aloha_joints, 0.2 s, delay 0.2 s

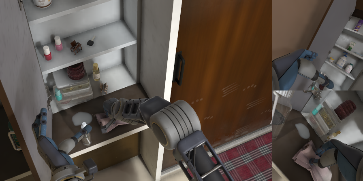R joints -18 64 -1 79 45 -3 -41, 842 75 18, 3 1 -100, 97 23 4, 10, tips 12 24 105, 18 46 106, 3 48 106, -10 47 102. L joints 16 -38 -17 139 105 25 -39, 511 232 583, 84 -52 -13, -54 -83 -14, 81, tips 13 10 103, 18 -89 104, 3 -89 105, -11 -90 102. Torso joints 329. Camera -8 227 1404, 55 -16 -82, -27 -96 1
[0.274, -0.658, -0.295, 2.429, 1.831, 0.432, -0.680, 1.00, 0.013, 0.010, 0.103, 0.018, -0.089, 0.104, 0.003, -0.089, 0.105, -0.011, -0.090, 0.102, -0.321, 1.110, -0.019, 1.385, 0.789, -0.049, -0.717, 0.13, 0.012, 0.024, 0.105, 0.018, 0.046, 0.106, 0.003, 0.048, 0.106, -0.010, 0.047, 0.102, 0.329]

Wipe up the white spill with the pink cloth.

[0.274, -0.658, -0.295, 2.429, 1.831, 0.432, -0.680, 1.00, 0.013, 0.010, 0.103, 0.018, -0.089, 0.104, 0.003, -0.089, 0.105, -0.011, -0.090, 0.102, -0.319, 1.113, -0.014, 1.386, 0.787, -0.052, -0.718, 0.00, 0.012, 0.028, 0.104, 0.018, 0.042, 0.105, 0.003, 0.039, 0.105, -0.010, 0.039, 0.102, 0.329]
